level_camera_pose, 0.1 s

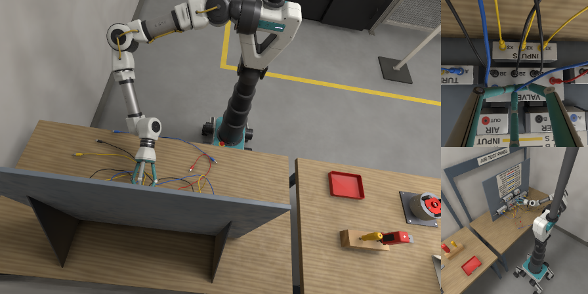R -186 1001 249, -4 28 -96, 86 -48 -18, 2, tips 0 -5 199, 6 2 197, -10 5 198. Base. Camera 1964, 12 89 44, 99 -13 0
R454750312496528404586452482002t500500500i500500500m500500500 B500500500

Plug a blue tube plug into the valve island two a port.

R453750309496528404586452482002t500512496i484492492m514492495
